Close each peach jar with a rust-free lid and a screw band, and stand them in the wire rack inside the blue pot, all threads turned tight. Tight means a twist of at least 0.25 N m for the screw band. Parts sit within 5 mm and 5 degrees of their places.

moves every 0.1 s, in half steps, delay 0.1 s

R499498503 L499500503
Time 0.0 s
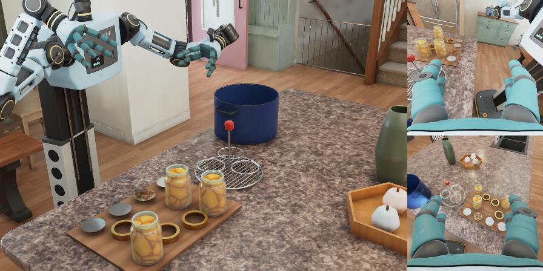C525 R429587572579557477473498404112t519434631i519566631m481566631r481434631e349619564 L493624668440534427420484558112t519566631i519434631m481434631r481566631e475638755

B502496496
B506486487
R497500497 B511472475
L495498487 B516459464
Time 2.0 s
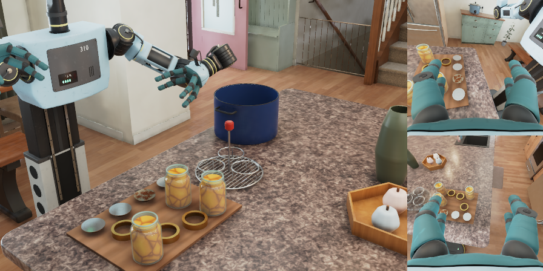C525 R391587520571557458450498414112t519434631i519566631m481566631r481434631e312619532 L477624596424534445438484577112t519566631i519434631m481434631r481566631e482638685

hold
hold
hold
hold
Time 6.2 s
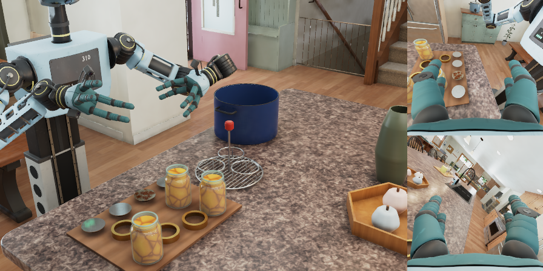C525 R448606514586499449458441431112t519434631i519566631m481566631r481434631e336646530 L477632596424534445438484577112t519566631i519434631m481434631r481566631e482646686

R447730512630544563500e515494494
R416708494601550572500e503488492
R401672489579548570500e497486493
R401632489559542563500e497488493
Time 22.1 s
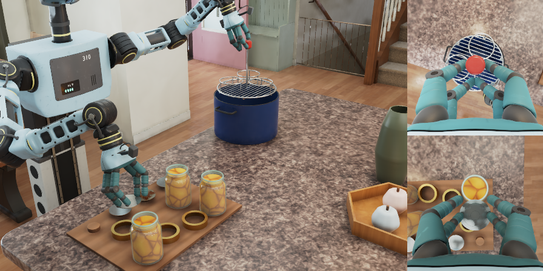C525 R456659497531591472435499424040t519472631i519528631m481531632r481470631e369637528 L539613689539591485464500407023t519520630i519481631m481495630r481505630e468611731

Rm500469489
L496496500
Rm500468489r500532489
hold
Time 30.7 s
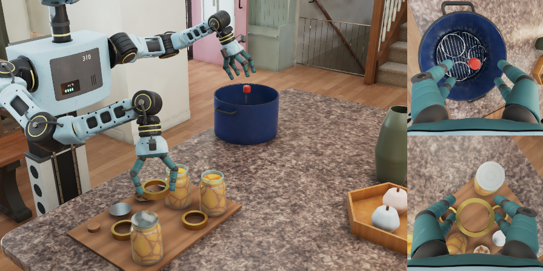C525 R469659508509591459403500478065t519459631i519541631m481543631r481457631e393633541 L538640689540591491566464434075t519546631i519454631m481454631r481546631e461623735

R458498469502450499500 L495490504456386508500e509498495
R458498469500450500500r500509500 L495490504457386506500e509496495
R458500469499452498500m500491500 L495490504457386506500e509498495
R458500469497452497500 L494490502457386504500
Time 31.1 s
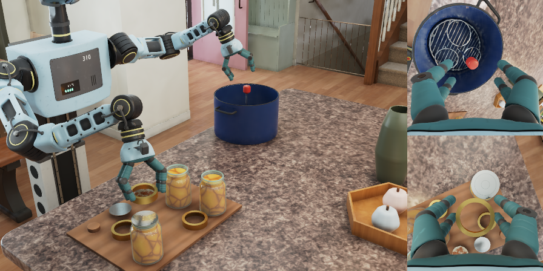C525 R462659502522591465415500448065t519459631i519541631m481542631r481457631e380637533 L538638690541591495591460506075t519546631i519454631m481454631r481546631e462624734

R458500469497452497500r500510500 L494490502457386504500
R461500472495456498500r500510499 L495488504456386502500
R467498476497464497500m500490500 L495490504455386500500
R476500483497476497500r500510499 L495490504455386500500
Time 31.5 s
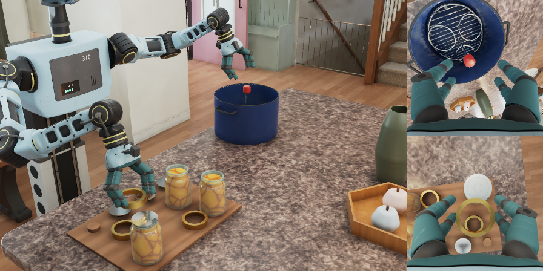C525 R457659498531590469430500428065t519459631i519541631m481543631r481458631e370639529 L538637691541591499567471568075t519546631i519454631m481454631r481546631e462623734

L494490502454388498500
Rr500510500 L494490502454388498500
R497500499500498500500m500489500r500511500 L494490502455390496500
R498498501 L495492504460400496500e507498495
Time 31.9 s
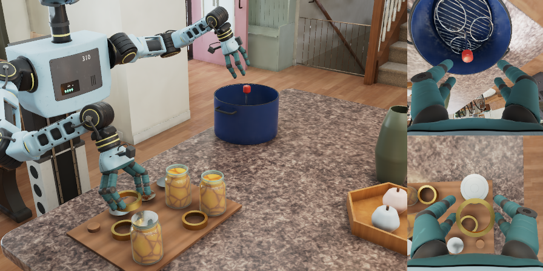C525 R455659496534589470435500424065t519459631i519541631m481543631r481458631e367639528 L537636691542591502511493599075t519546631i519454631m481454631r481546631e463621734

Rm500488499 L496492501466416496500e507500495
L496494501475440497500
hold
Rm500488499r500512500 L496498501494486500500
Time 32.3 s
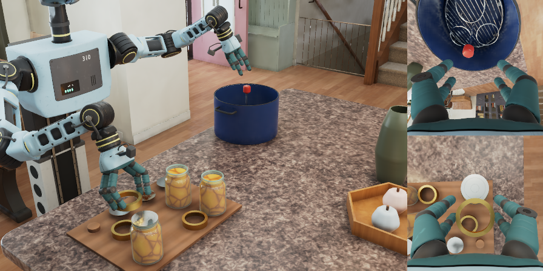C525 R456659497534589470435500424065t519459631i519541631m481542631r481457631e367639528 L537635691543590504472508596075t519546631i519454631m481454631r481546631e463622733

hold
hold
Rm500488499r500513499
R497500499
R508500488r500514499
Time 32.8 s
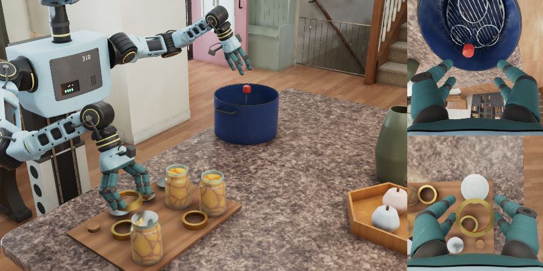C525 R456659497534589470435500424065t519459631i519541631m481542631r481457631e367639528 L537635691542591504470509595075t519546631i519454631m481454631r481546631e463622733

R522500479m500487499
R533500470r500514499
R540500465 L497498499
R539504463
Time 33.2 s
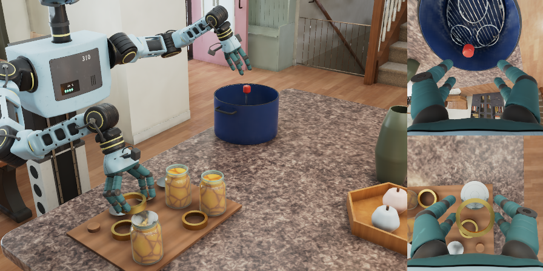C525 R460660492534590471435500424065t519459631i519541631m481542631r481458631e373637529 L537635691542591504470509595075t519546631i519454631m481454631r481546631e463621733

R538506464r500515499
R530508471
R520512479m500486500
R511516489
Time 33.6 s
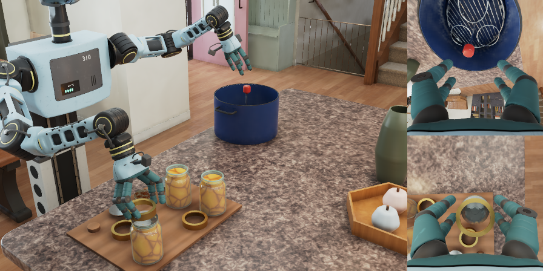C525 R466661487534590471435500424065t519459631i519541631m481542631r481458631e379633531 L537635691542591504470509595075t519546631i519454631m481454631r481546631e463621733

R504518494
R499518498m500485499r500516499
R497518499
R496518500
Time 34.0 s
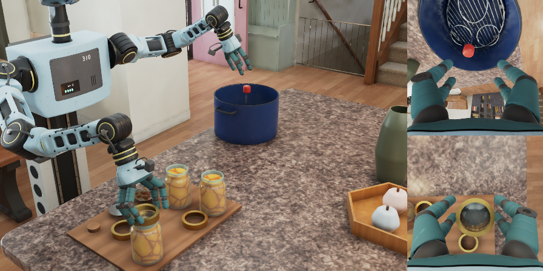C525 R467664487534589471435500424065t519459631i519541631m481542631r481458631e380634531 L537635691542591504470509595075t519546631i519454631m481454631r481546631e463622733

R496514500e497500499
R496510500
Rm500484499
Rr500517499
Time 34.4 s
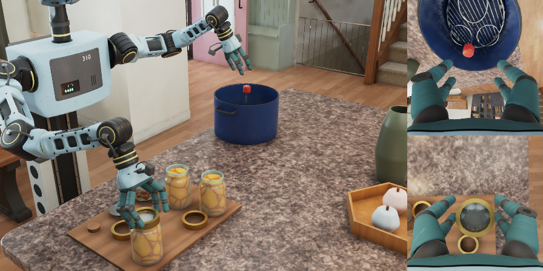C525 R467666487534589470435500424065t519459631i519541631m481542631r481458631e379634531 L537635692542591504470509595075t519546631i519454631m481454631r481546631e463621733

hold
Rm500484498r500517498
hold
Rt500488500i500513500m500497501r500504501
Rt500481500i500520500m500507503r500495503
Ri500518500m500511503r500492503
Rm500513501r500490502
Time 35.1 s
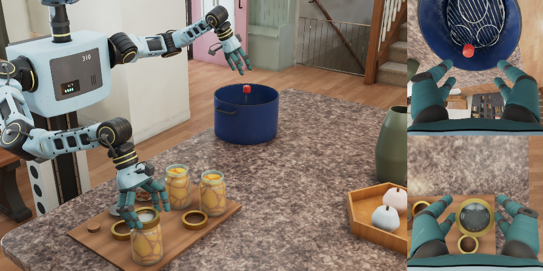C525 R467666487534589471435500424091t519446632i519553632m481544633r481455632e379634531 L537635691542591504470509595075t519546631i519454631m481454631r481546631e463621733

Rm500512498r500488499
Rm500509498r500490498
R494500502500496496500m500506498
R491502504501490491500
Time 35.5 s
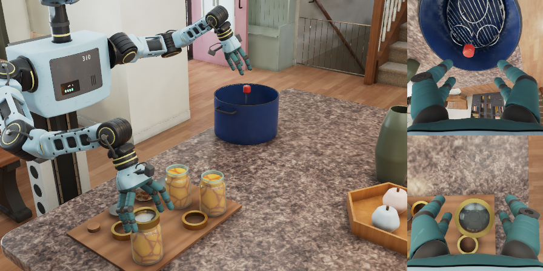C525 R467666486534589470435500424103t519440631i519560631m481558632r481443632e379635531 L537635691542591504470509595075t519546631i519454631m481454631r481546631e463621733

R484508504502482482500r500498499
R478512504503472473500
R472516506500466468500
R471518507498462462500
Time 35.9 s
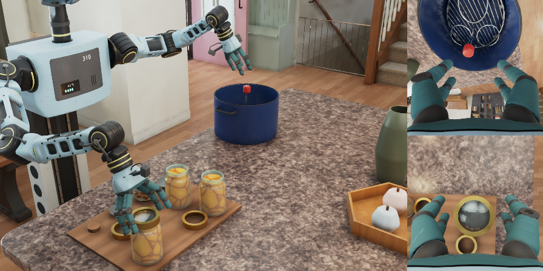C525 R465668487546586476444507418103t519440631i519560631m481560631r481440631e370640530 L537635691542591504470509595075t519546631i519454631m481454631r481546631e463621733

R471520507497462458500
R474522506494462457500
R478524504492464456500
R482528505490466457500
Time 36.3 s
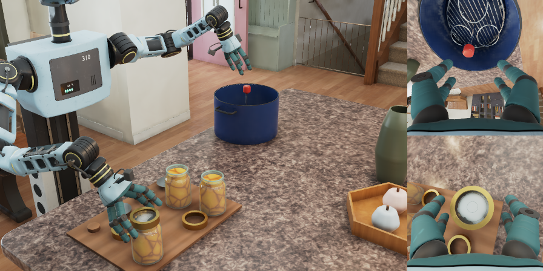C525 R462671489568572486466515407104t519440631i519560631m481560631r481440631e356647530 L537635691542591504470509595075t519546631i519454631m481454631r481546631e463621733

R488530502489470455500
R492534501488472453500
R497536497486474452500
R500540496484476453500
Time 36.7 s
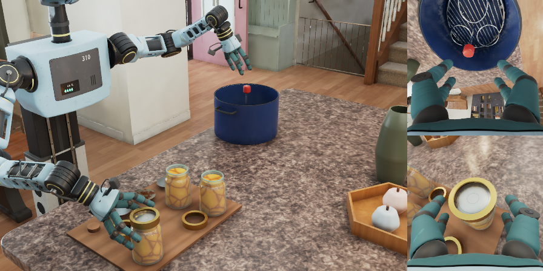C525 R461676490585552497487515402104t519440631i519560631m481560631r481440631e350654535 L537635691542591504470509595075t519546631i519454631m481454631r481546631e463621733

R505544496482478453500
R507544495479480452500
R507540497481484456500
R506532500484488463500
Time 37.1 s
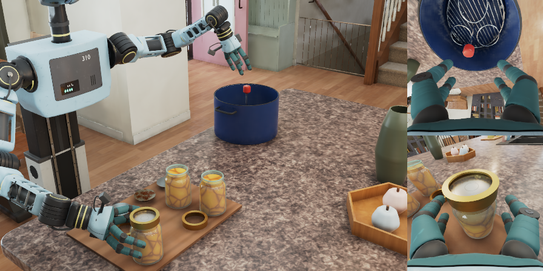C525 R462682489596528505503507400104t519440631i519560631m481560631r481440631e357660541 L537635691542591504470509595075t519546631i519454631m481454631r481546631e463621733

R505522502488492475500
hold
hold
R498498501499500498500
